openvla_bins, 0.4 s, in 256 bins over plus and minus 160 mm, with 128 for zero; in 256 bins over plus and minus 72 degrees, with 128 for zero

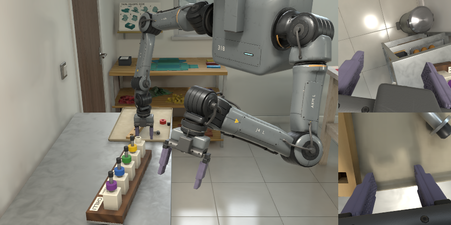R -125 128 1797, 1 93 37, 100 1 -4, 60. L 28 170 935, -26 95 16, -89 -30 33, 94. Camera 1640, -1 -93 -36

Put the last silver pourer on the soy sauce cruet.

130 137 104 127 127 127 163 128 128 128 128 128 128 255
